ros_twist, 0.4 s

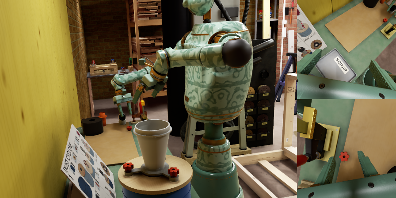R 444 -326 928, -14 29 -95, 90 43 0, 51. L 391 211 1152, 38 -47 -80, -78 -62 0, 110. Base. Camera 550 1384 1436, -14 -96 -24, -99 16 -6

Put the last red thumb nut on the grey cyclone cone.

right_twist: {linear: {x: -0.033, y: -0.045, z: -0.111}, angular: {x: 0.05, y: 0.03, z: 0.72}}
right_gripper: {position: 0.051}
left_twist: {linear: {x: 0.000, y: 0.000, z: 0.000}, angular: {x: 0.00, y: 0.00, z: 0.00}}
left_gripper: {position: 0.110}
cmd_vel: {linear: {x: 0.000, y: 0.000}, angular: {z: 0.000}}
